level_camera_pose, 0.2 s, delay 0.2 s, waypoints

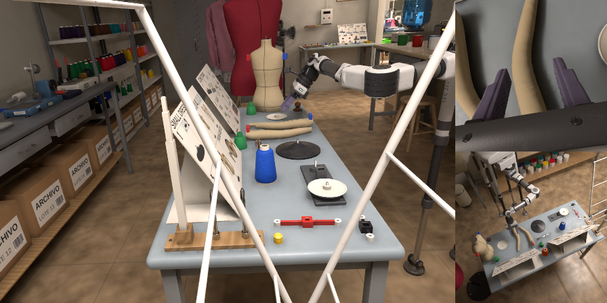R 213 373 1354, -61 79 7, 11 0 99, 50. Base. Camera 467, -3 38 92, 100 8 0
R553593588439579507511500599050 B500500500

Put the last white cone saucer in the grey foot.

R553598615444579523538499593050
